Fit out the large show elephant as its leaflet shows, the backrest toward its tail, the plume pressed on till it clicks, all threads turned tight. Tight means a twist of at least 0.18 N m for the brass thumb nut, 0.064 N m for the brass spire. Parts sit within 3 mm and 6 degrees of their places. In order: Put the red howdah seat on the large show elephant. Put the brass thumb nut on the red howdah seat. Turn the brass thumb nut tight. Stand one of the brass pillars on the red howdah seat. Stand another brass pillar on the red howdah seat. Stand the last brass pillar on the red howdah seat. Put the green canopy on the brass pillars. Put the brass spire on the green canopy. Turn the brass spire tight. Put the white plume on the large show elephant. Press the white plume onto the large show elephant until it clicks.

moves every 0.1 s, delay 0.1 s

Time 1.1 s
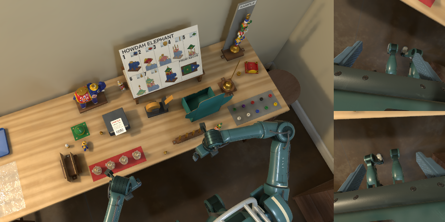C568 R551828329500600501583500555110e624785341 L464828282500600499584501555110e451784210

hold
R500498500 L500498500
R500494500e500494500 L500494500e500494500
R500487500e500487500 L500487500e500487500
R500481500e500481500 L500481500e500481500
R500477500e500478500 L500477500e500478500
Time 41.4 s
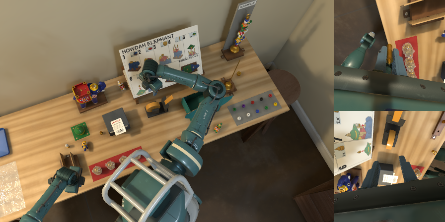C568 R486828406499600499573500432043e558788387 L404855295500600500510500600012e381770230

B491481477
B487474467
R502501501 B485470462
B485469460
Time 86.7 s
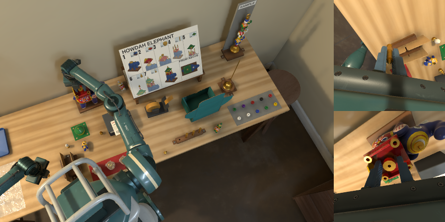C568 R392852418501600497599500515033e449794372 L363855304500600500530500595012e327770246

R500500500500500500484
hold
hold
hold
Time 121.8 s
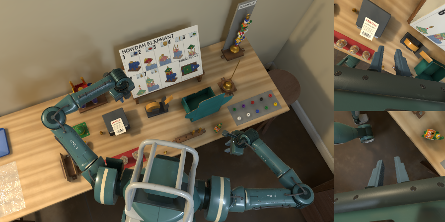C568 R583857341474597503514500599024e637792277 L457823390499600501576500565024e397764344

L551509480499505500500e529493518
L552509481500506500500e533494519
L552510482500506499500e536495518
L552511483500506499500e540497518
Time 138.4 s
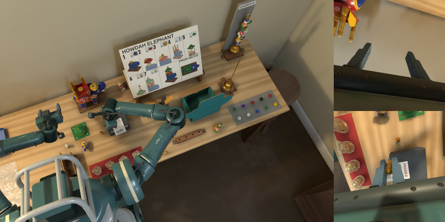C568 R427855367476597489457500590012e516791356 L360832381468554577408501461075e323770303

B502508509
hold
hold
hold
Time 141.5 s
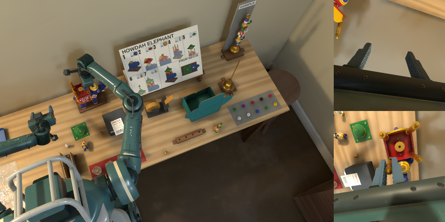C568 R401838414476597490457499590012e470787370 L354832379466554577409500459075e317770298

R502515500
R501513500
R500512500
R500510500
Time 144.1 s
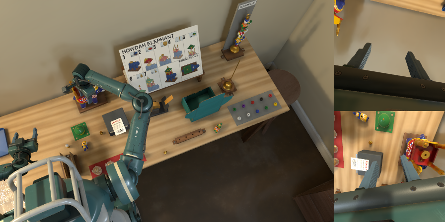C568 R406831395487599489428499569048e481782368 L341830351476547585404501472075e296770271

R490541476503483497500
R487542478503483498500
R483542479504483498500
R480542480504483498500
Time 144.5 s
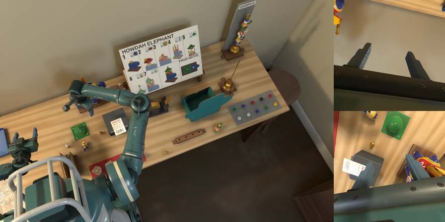C568 R402849384495599491411500546070e477788369 L341831351476547585404501472075e296771271

R477540481504483499500e473513502
R475539483504483499500
R475532486504484499500
R478524489503487499500
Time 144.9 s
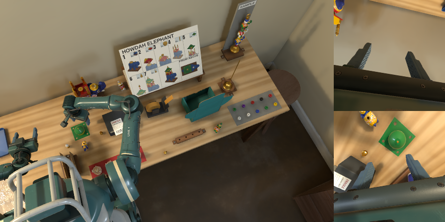C568 R393866376499600496403500523070e466794370 L341831351476547585404501472075e297771271

R484513493502492500500
R493505497501496501500
hold
hold
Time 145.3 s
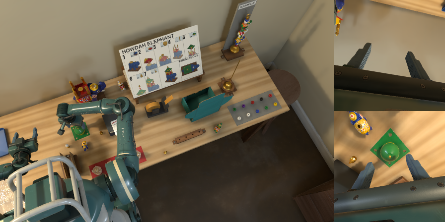C568 R386873372500600499400500509070e459797369 L341831351476547585404501472075e297770271

R500500500
R499506500
R499518500
R499527500501501500500
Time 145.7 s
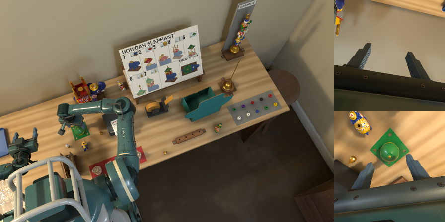C568 R386874373500600499400500509070e459798369 L341831351476547585404501472075e297770271

R500531500 L500500500
R499529500
R499525500
R500517500500500500473
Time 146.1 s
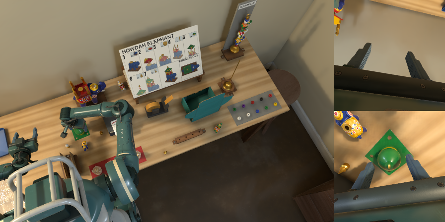C568 R386886373500600500400500510070e457804368 L341831351476547585404501472075e296770271

R501509500
hold
hold
hold
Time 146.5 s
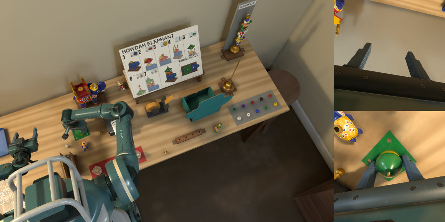C568 R386890373500600500400500510056e456807368 L341831351476547585404501472075e297770271

hold
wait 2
R500486500500499500500
R501471501500498500500
R505456503500494500500
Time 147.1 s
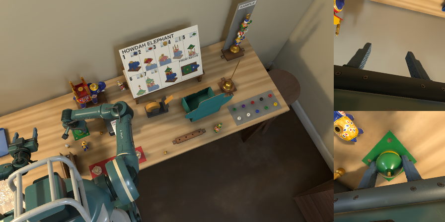C568 R386889372500600500400500509052e456806368 L341831351476547585404501472075e297771271

R511450504500490500500
R514448506500486500500e519469503 Le500499500
R515452506500483500500
R515456507500481500500
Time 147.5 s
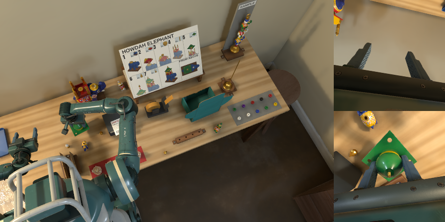C568 R390869374500600501400500496052e463795370 L341831351476547585404501472075e297770271

R514460508499481500500
R512464509499481500500
R510467509500481500500
R509469509500481500500
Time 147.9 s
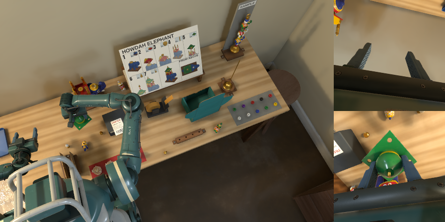C568 R395854377499600500404499473052e470787370 L341831351476547585404501472075e297770271

R507470510500481500500
R505473510500481500500
R504475510500481500500
R502477511500482500500
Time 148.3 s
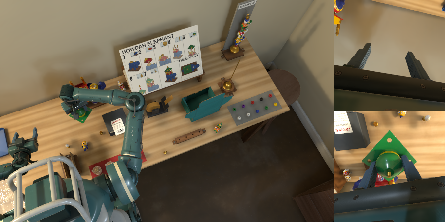C568 R398839382499600500417500444052e473782369 L341831351476547585404501472075e297770271

R500477511500481500500
R498480511500481500500
R497482511500481500500
R495484511500481501500
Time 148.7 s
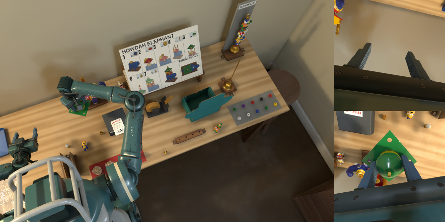C568 R399830386500600500435500424052e472779369 L341831351476547585404501472075e297770271

R494486511500481501500
R492489512500481500500
R490492512500481500500
R488497513500481500500
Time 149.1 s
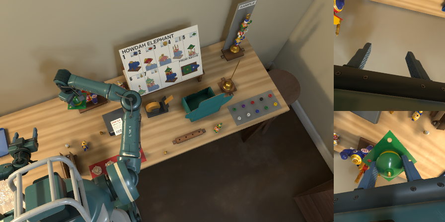C568 R396824391500600500458500409052e468777368 L341831351476547585404501472075e297770271

R487502512500482500500
R488507511500485501500
R490509509501488501500
R495507505501493500500
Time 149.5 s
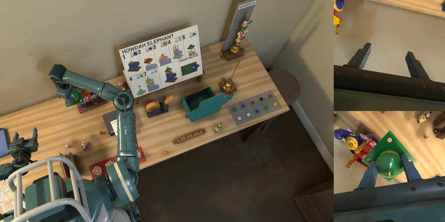C568 R391825396500600499483499402052e461778368 L341831351476547585404501472075e297770271

hold
hold
hold
R501500512
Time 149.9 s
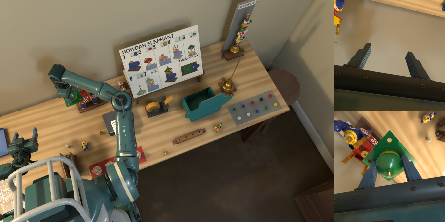C568 R390827397500600500489500401052e459779368 L341831351476547585404501472075e297770271

R502502525500499501500
R503504537
R503504541500499500500
R502505536500499500500
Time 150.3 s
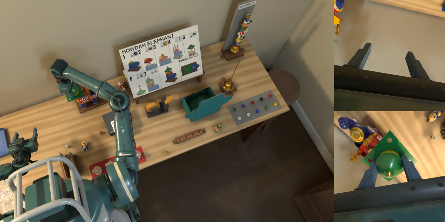C568 R391827406499600500490500401052e455780368 L341831351476547585404501472075e297770271

R501507526
R501510515
R500511506
R500512501
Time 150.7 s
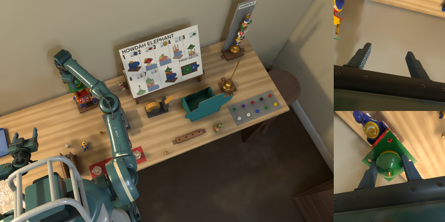C568 R392830418500600499491499400052e446782367 L341831351476547585404501472075e297770271

R500511500
hold
R500502500
hold
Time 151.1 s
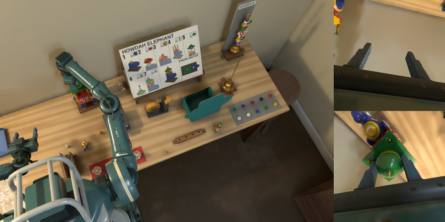C568 R392835418500600500491500400052e446784367 L341831351476547585404501472075e297770271

hold
R500500500500500500514
hold
hold
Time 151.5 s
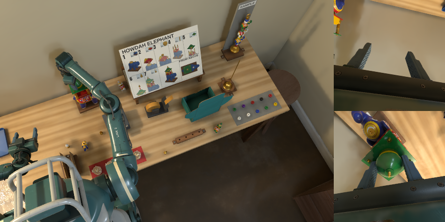C568 R392835418500600500491500400053e447784367 L341831351476547585404501472075e297770271

hold
R500492499
R500479499
R502466496500498500470
